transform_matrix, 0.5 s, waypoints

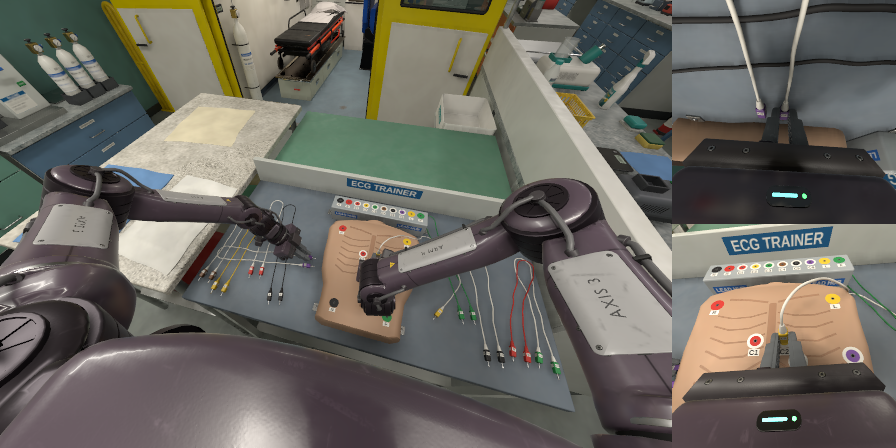R 481 -21 92, 83 5 -55, 5 -100 0, 12. L 467 218 18, 6 -57 -82, 99 11 0, 12. Base. Camera 121 18 719, 58 15 -80, 26 -97 0
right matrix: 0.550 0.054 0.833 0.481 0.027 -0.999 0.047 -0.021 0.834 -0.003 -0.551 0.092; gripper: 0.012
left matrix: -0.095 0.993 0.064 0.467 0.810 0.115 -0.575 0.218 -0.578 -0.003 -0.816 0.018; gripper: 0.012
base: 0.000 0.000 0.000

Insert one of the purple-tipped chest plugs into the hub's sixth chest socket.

right matrix: 0.576 0.053 0.816 0.482 0.031 -0.999 0.043 -0.022 0.817 0.000 -0.577 0.092; gripper: 0.027
left matrix: -0.034 0.997 0.076 0.473 0.839 0.069 -0.539 0.215 -0.543 0.045 -0.839 0.032; gripper: 0.000
